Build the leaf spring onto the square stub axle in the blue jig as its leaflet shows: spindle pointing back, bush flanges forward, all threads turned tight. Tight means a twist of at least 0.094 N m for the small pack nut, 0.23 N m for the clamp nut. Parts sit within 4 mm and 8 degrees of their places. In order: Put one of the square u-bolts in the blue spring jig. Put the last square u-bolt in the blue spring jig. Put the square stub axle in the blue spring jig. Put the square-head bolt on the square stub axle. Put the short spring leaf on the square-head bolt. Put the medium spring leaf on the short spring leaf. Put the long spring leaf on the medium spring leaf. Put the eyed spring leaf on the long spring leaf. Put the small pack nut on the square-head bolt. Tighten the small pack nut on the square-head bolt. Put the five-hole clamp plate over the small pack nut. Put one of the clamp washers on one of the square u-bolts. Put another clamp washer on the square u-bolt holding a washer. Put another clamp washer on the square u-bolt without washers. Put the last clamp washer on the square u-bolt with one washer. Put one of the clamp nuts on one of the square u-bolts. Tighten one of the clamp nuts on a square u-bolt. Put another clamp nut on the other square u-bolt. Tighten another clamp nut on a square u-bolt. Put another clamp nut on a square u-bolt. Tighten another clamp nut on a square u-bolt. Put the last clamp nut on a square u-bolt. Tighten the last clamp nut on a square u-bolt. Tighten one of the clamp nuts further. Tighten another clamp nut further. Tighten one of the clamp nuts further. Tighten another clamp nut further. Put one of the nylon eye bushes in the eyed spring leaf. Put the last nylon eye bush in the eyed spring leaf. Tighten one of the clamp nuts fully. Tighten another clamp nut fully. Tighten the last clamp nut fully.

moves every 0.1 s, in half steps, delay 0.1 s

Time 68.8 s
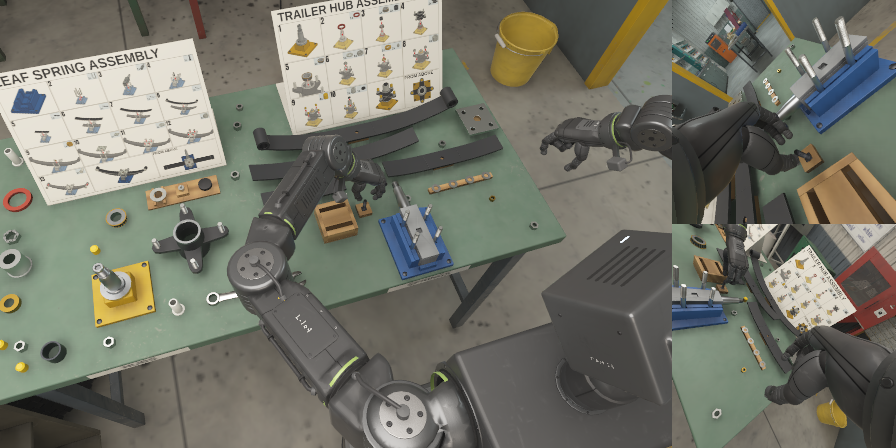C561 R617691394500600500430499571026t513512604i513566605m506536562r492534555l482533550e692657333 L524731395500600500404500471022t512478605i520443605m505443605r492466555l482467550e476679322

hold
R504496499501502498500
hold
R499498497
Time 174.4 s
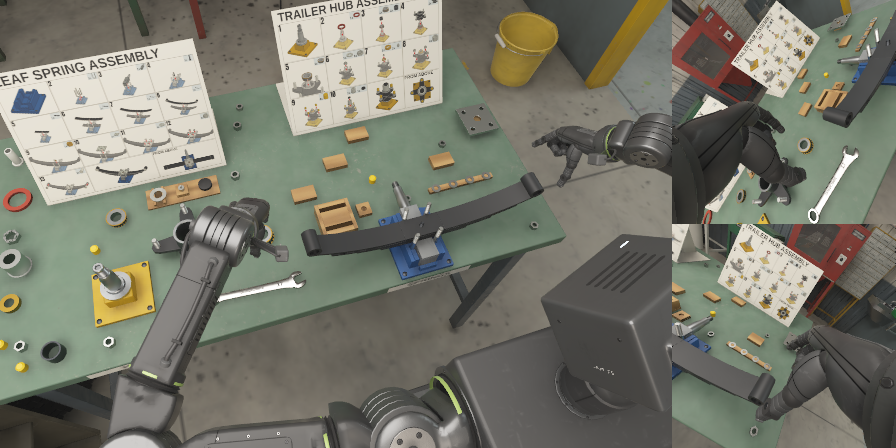C561 R612692392476597494468498595060t512490603i512589604m505536562r492534555l482533550e693658331 L472689347500600500486500401038t513495604i512426605m506463562r492466555l482467550e448657254

R501516509495448475500e480482531
R500516508495436475500e473476538
R497512510497426476500
R494508513498418480500
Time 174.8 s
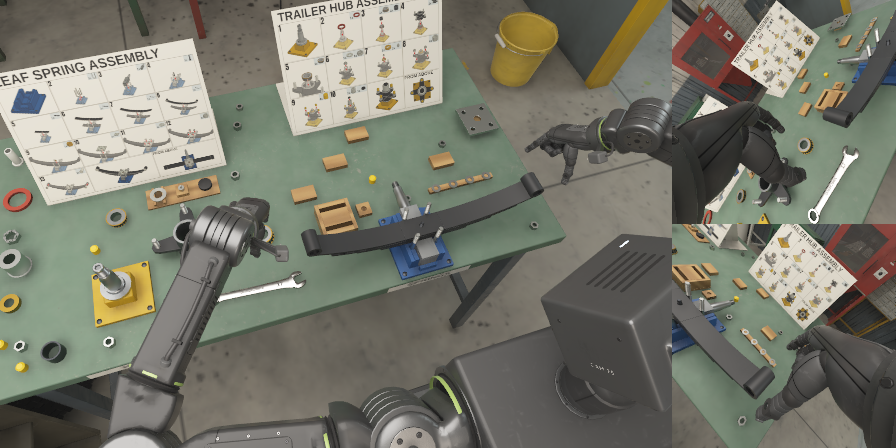C561 R612696394494599486441508580060t512490603i512589604m505536562r492534555l482533550e689655337 L473689347500600500486500401038t513495604i512426605m506463562r492466555l482467550e448657254

R489502515502414488500e463478545
R483496520506410495500e458476546
R479492521508412502500e457474543
R476486522512416508500e458478539
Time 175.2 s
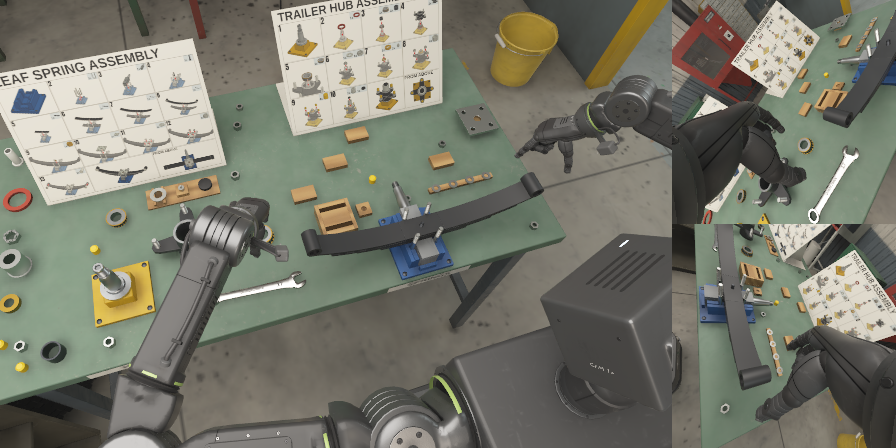C561 R611697396510599487410515541060t512490603i512589604m505536562r492534555l482533550e683651344 L472689347500600500486500401038t513495604i512426605m506463562r492466555l482467550e448657254

R474482523515422513500e459480535
R474480523515432517500e463482530
R474482521515442517500e466486527
R478484518514454517500e473490521
